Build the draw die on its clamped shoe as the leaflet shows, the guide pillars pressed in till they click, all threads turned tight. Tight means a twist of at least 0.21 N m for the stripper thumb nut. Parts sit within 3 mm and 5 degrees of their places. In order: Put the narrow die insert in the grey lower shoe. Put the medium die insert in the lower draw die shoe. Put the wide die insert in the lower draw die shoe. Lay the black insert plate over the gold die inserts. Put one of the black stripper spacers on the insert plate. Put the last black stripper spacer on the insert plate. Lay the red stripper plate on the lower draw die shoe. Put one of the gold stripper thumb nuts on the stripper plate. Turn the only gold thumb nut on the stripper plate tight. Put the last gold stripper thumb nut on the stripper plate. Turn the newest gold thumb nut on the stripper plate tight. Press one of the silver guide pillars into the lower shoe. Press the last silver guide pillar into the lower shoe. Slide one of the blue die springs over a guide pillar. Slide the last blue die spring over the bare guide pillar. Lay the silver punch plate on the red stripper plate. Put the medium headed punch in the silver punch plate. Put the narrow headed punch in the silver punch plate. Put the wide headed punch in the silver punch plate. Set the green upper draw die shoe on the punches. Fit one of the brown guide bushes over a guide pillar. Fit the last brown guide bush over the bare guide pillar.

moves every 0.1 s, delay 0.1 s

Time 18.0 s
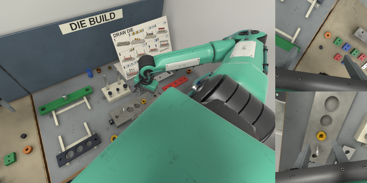C552 R514647360501600502414500551050e604566358 L378611301500600500444500417110e359571210 E453553

R535477533503510498500
R537488537503510498500
R537495539503510498500
R537500541503511497500
R536502542503511497500
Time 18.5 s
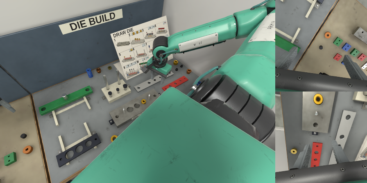C552 R532639380506600507425499566050e609540353 L378611301500600500444500417110e359571210 E453553

R534505542503511497500
R533507543503511497500
R532509543503511497500
R531511543503511496500
R530512543503511496500
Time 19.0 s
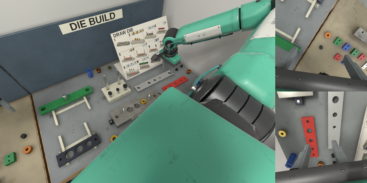C552 R550643404513599510440500580050e609541353 L378611301500600500444500417110e359571210 E453553

R528513544502510497500
R527513544502510497500
R526514544503510496500
R523515546503510496500
R521516545502509497500
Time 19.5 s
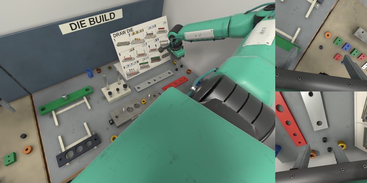C552 R565650428521597510457500590050e606560357 L378611300500600500444500417110e359571210 E453553

R519517541502508497500
R515516535502506497500
R509513524501504497500
R504509514501503498500
R501504505
